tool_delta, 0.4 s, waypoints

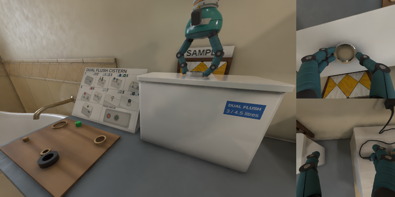R 448 -35 159, 30 81 50, 90 -7 -43, 126, tips 0 -75 145, 12 74 147, -12 74 146. L 149 22 322, 2 100 1, -77 1 64, 49, tips 0 33 145, 12 -33 147, -12 -33 147. Base. Head 23 20. Camera 1075, 0 34 94, 100 0 0

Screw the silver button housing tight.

R500500500t500501500i500500500m500501500 L500500501499500604485t500482496i500516497m500514497 B500500500
